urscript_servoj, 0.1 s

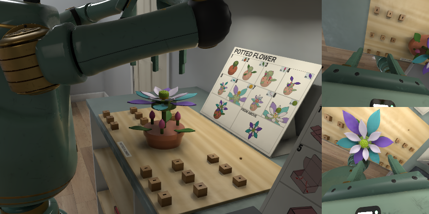R joints 111 21 -79 105 150 -127 -91, 423 -47 260, 0 0 -100, 68 -74 0, 70. L joints 112 64 -84 123 148 -127 -74, 403 281 230, 1 1 -100, 1 -100 -1, 70. Torso joints 278. Base. Camera 97 -823 434, 34 88 -32, 93 -36 -1
servoj([1.9448, 0.3635, -1.3739, 1.8292, 2.6119, -2.2206, -1.5866]) # right
rq_move(93) # right
servoj([1.9583, 1.1248, -1.4610, 2.1530, 2.5917, -2.2132, -1.2870]) # left
rq_move(92) # left
set_torso([0.278])
set_base([0.000, 0.000, 0.0000])

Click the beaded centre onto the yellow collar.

servoj([2.0202, 0.4888, -1.3677, 1.8873, 2.7240, -2.2596, -1.6093]) # right
set_base([0.000, 0.000, 0.0001])
